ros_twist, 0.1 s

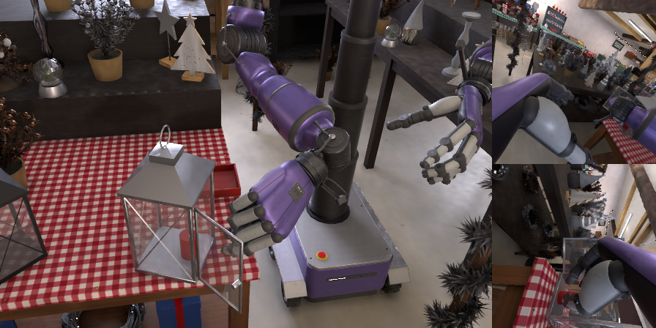R 692 -564 70, -19 -77 -61, 92 -36 16, 3, tips 26 49 218, 37 100 220, 10 58 150, -18 66 103, -38 66 96. L 558 -59 217, -1 -88 -47, -100 2 0, 168, tips 26 18 216, 37 -182 218, 7 -183 219, -22 -184 213, -49 -181 180. Camera 1422 -672 819, -80 16 -58, 18 98 2

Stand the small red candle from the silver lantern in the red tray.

right_twist: {linear: {x: 0.000, y: 0.000, z: 0.000}, angular: {x: 0.00, y: 0.00, z: 0.00}}
right_gripper: {position: 0.006}
right_thumb: {thumb_x: 0.000, thumb_y: 0.000, thumb_z: 0.000}
right_index: {index_x: 0.000, index_y: 0.000, index_z: 0.000}
right_middle: {middle_x: 0.000, middle_y: 0.000, middle_z: 0.000}
right_ring: {ring_x: 0.000, ring_y: 0.000, ring_z: 0.000}
right_little: {little_x: 0.000, little_y: 0.000, little_z: 0.000}
left_twist: {linear: {x: 0.000, y: 0.000, z: 0.000}, angular: {x: 0.00, y: 0.00, z: 0.00}}
left_gripper: {position: 0.168}
left_thumb: {thumb_x: 0.000, thumb_y: 0.000, thumb_z: 0.000}
left_index: {index_x: 0.000, index_y: 0.000, index_z: 0.000}
left_middle: {middle_x: 0.000, middle_y: 0.000, middle_z: 0.000}
left_ring: {ring_x: 0.000, ring_y: 0.000, ring_z: 0.000}
left_little: {little_x: 0.000, little_y: 0.000, little_z: 0.000}
